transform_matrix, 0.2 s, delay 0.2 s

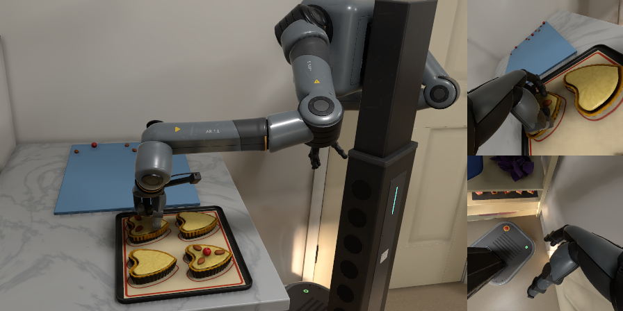R 151 -183 782, -54 4 -84, 83 20 -52, 96, tips 17 -13 122, 29 106 123, 6 107 125, -18 107 121. L 160 603 849, 0 0 -100, -88 47 0, 11, tips 17 -26 108, 26 -65 109, 6 -44 73, -13 -41 64. Base. Camera -616 1225 1432, 60 -70 -38, -75 -67 4
right matrix: -0.143 0.832 -0.536 0.151 0.979 0.197 0.044 -0.183 0.142 -0.518 -0.843 0.782; gripper: 0.096; thumb: 0.017 -0.013 0.122; index: 0.029 0.106 0.123; middle: 0.006 0.107 0.125; ring: -0.018 0.107 0.121
left matrix: -0.468 -0.884 -0.005 0.160 -0.884 0.468 -0.002 0.603 0.004 0.003 -1.000 0.849; gripper: 0.011; thumb: 0.017 -0.026 0.108; index: 0.026 -0.065 0.109; middle: 0.006 -0.044 0.073; ring: -0.013 -0.041 0.064
base: 0.000 0.000 0.000

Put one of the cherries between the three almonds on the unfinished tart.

left matrix: -0.470 -0.883 -0.004 0.170 -0.883 0.470 -0.002 0.593 0.004 0.003 -1.000 0.876; gripper: 0.012; middle: 0.006 -0.043 0.074; ring: -0.013 -0.040 0.066
